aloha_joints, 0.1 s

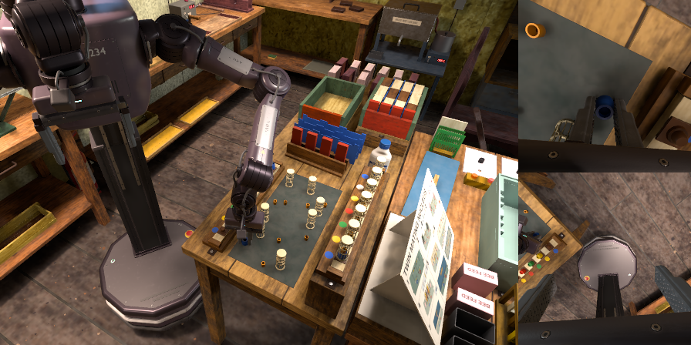R joints 165 -1 -141 98 -24 68 -165, 443 -12 495, 0 0 -100, 0 -100 0, 110. L joints 50 55 -80 91 -66 -22 86, 420 284 15, 0 0 -100, -56 -83 0, 19. Torso joints 791. Base. Camera 986 46 864, -66 33 -68, 43 90 2
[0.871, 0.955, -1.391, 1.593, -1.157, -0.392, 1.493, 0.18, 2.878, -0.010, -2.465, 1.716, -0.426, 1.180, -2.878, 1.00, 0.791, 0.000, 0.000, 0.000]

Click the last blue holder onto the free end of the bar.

[0.877, 0.963, -1.385, 1.612, -1.173, -0.392, 1.506, 0.09, 2.878, -0.009, -2.465, 1.716, -0.426, 1.180, -2.878, 1.00, 0.791, 0.000, 0.000, 0.000]
